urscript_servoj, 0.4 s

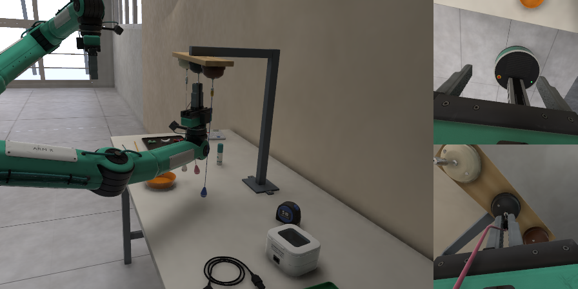R joints 73 -7 -72 33 -116 -95 84, 749 33 383, -2 1 100, -85 -53 -1, 9. L joints 128 49 -91 111 124 -106 67, 447 224 400, 0 0 -100, 0 -100 0, 110. Torso joints 543. Camera 387 -972 548, 38 87 -32, 92 -38 5
servoj([1.2701, -0.1233, -1.2625, 0.5693, -2.0327, -1.6553, 1.4652]) # right
rq_move(235) # right
servoj([2.2342, 0.8564, -1.5834, 1.9303, 2.1659, -1.8566, 1.1612]) # left
rq_move(0) # left
set_torso([0.543])

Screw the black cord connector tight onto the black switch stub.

servoj([1.2814, -0.1221, -1.2959, 0.5589, -1.9931, -1.6507, 1.9877]) # right
rq_move(255) # right
servoj([2.2318, 0.8597, -1.5845, 1.9287, 2.1633, -1.8572, 1.1573]) # left
